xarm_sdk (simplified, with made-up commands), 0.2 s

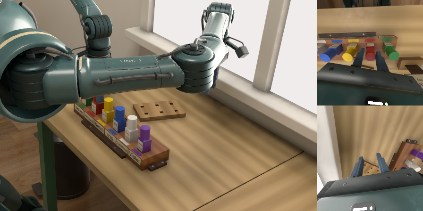R 569 -200 163, -1 0 -100, -92 -39 0, 38. L 342 23 95, -1 0 -100, 25 97 0, 33. Base. Camera -242 -943 699, 57 67 -49, 79 -61 7
right.set_servo_cartesian([569.1, -199.9, 163.3, 179.8, 0.4, -67.0])
right.set_gripper_position(292)
left.set_servo_cartesian([342.1, 23.0, 94.6, -179.9, -0.4, 165.4])
left.set_gripper_position(255)
base.move(0.0, 0.0, 0.0)

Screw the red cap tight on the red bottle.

right.set_servo_cartesian([569.1, -200.1, 163.5, 179.8, 0.4, -67.0])
left.set_servo_cartesian([342.0, 23.2, 94.8, -179.9, -0.4, 194.9])
base.move(-0.2, 0.0, 0.0)
